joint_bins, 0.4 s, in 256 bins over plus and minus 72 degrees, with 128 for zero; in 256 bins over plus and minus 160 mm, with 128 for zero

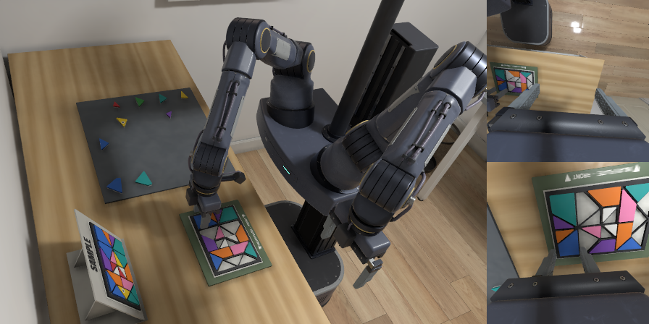R joints -35 69 1 71 -21 54 53, 479 124 39, 0 0 -100, 5 100 0, 46. L joints 10 1 -22 95 -17 74 -28, 330 462 272, 0 0 -100, 0 100 0, 110. Torso joints 536. Base. Camera 824 749 1000, -40 -57 -71, -89 42 16

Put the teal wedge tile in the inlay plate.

134 120 117 131 137 128 155 124 128 128 128 128 128 128 128 255 128 128 128 128
